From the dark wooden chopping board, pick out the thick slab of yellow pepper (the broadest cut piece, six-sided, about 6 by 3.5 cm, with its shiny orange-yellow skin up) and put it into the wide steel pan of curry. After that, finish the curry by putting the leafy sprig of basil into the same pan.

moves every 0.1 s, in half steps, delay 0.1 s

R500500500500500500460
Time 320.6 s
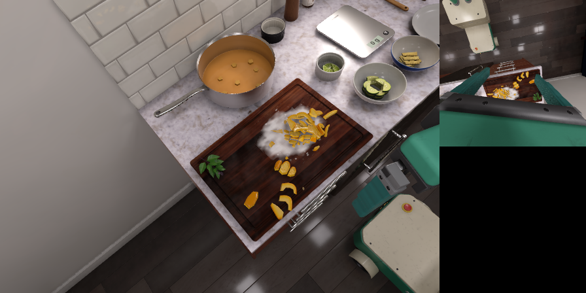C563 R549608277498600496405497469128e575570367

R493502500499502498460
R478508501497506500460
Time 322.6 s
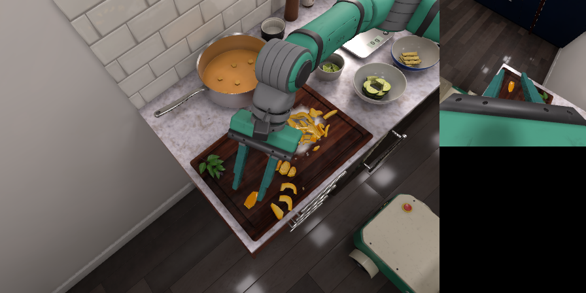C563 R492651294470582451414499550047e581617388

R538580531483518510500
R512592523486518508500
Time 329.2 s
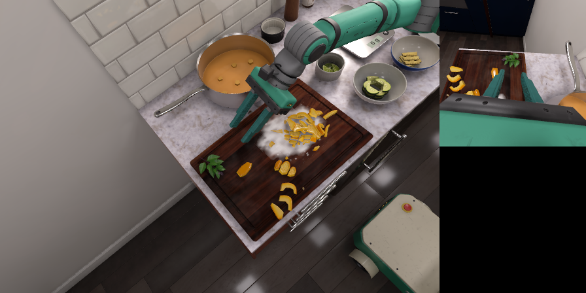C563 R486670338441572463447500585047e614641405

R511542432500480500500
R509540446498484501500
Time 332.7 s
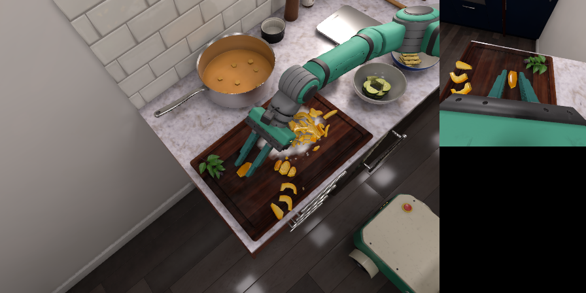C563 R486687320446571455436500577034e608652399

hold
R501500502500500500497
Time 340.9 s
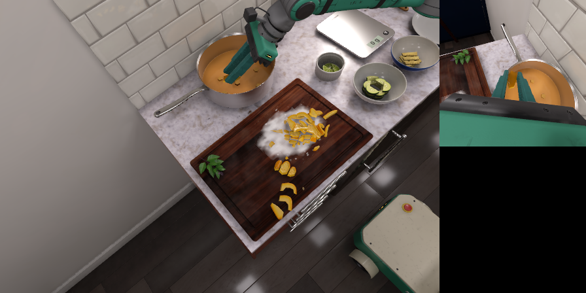C563 R480663389433574493491501600025e620633409

R497538590501520494500
R500556570501514494500
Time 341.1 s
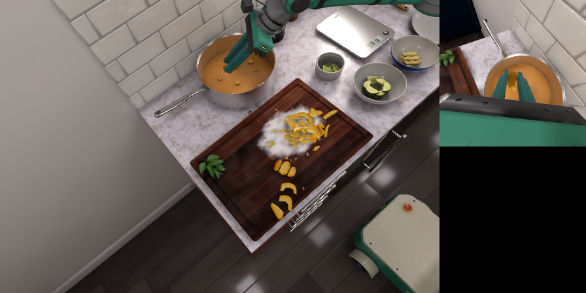C563 R479667402435576500501501600025e621633410

R501572549502508496500
R502572533
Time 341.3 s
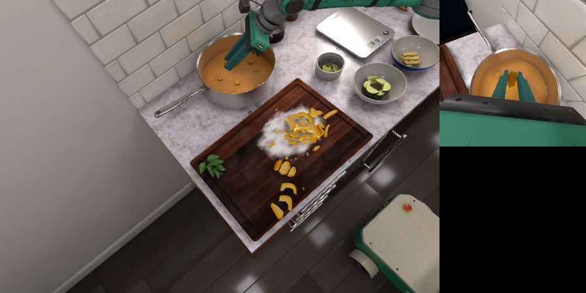C563 R480673407436577502504501600025e621634410

R502562519500500497500
R501546512
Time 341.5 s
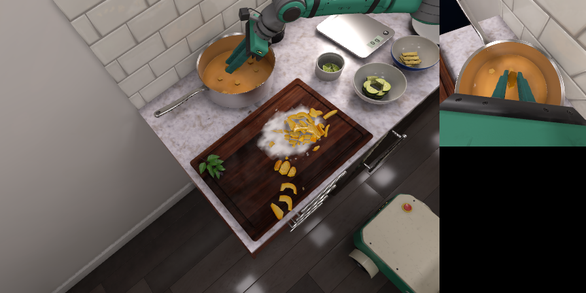C563 R480680410436577503504500600025e621638409

R500538507
R502524503
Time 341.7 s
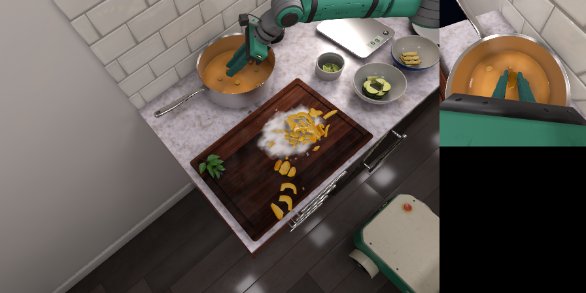C563 R480686411437578502504500600025e621641408

R501510502
hold
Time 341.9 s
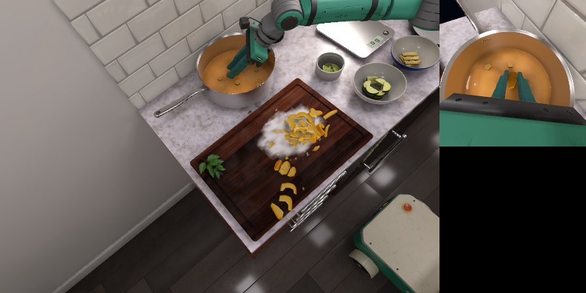C563 R480687411437578503505500600025e621642408

hold
R500498500
R499498498
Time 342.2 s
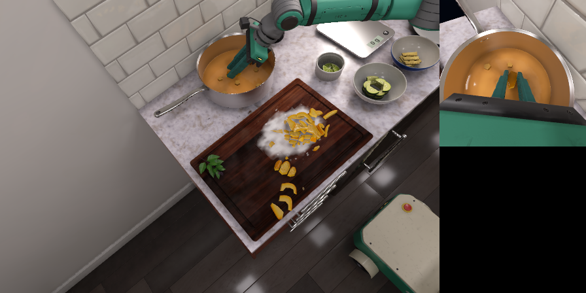C563 R480688411437578503505500600025e621642408

hold
R500498500
hold
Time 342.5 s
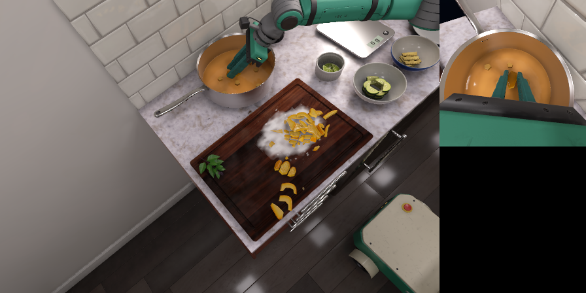C563 R480687411437578503505500600025e621642408

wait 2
R500500500500500500518
hold
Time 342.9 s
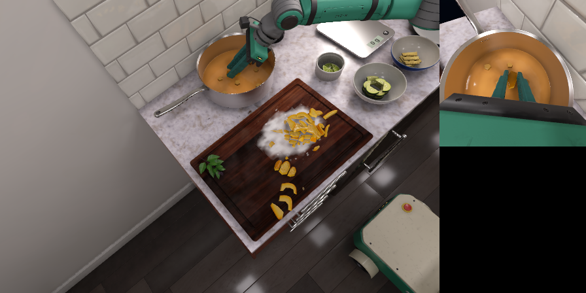C563 R480687411437578503504500600025e621642408

hold
hold
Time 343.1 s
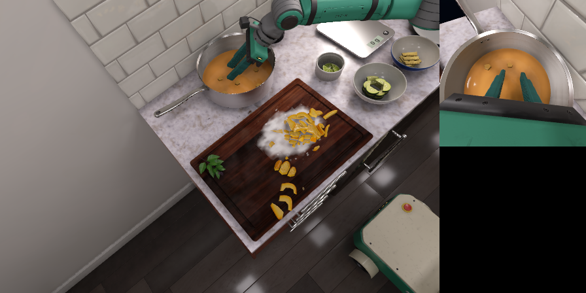C563 R480687411437578503504500600043e621642408

hold
hold
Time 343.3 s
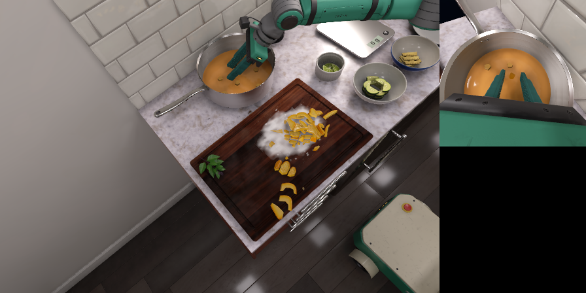C563 R480687411437578503504500600043e621642408

hold
hold
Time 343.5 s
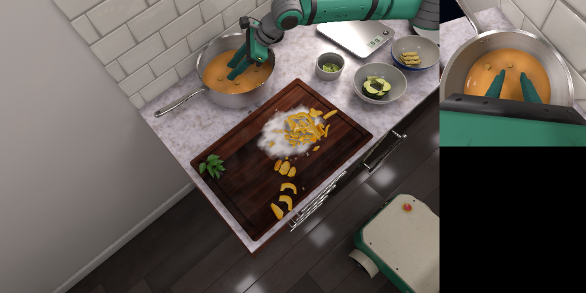C563 R480687411437578503504500600043e621642408

R501502502
hold
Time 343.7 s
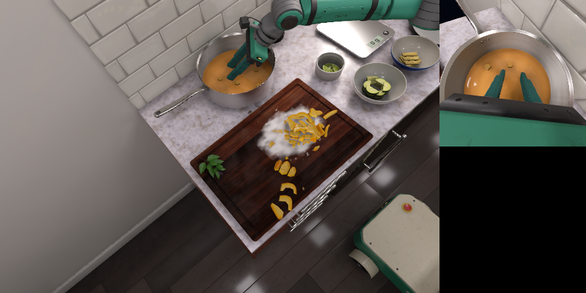C563 R480687411437578503504500600043e621642408

hold
hold
